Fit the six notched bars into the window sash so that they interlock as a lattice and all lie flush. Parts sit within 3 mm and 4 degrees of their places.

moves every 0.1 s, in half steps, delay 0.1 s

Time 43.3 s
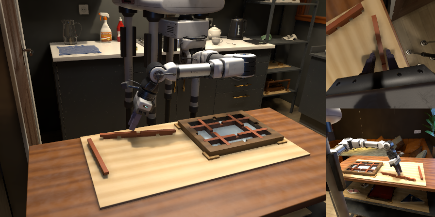C524 R473626485460592493481500598031e582569518

R500500500500500500500
hold
R501502498
R500514500
R500526500
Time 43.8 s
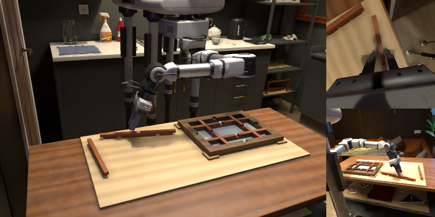C524 R473626485460591493481500598031e582569518

R498534499
R498534499500500500469
R500524500
R500512500
hold
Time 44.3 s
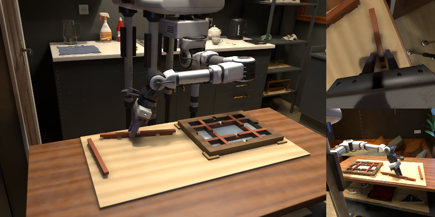C524 R472634485460591493482500598031e582573517

hold
hold
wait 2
R500472500
R504446502
R516438504
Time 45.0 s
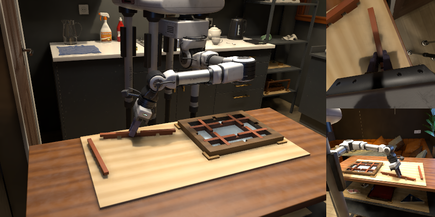C524 R472632485460591493481499598013e582572517

R534450505
R563466505500496500500
R594478508500494500500
R619490512500492500500
R634496514500490500500
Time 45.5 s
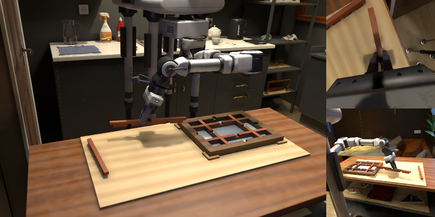C524 R485620486460591492479500598013e593567525

R643500514500490500500
R643502514501490498500
R643502514501490498500
R642504516503492499500
R643508514502492501500
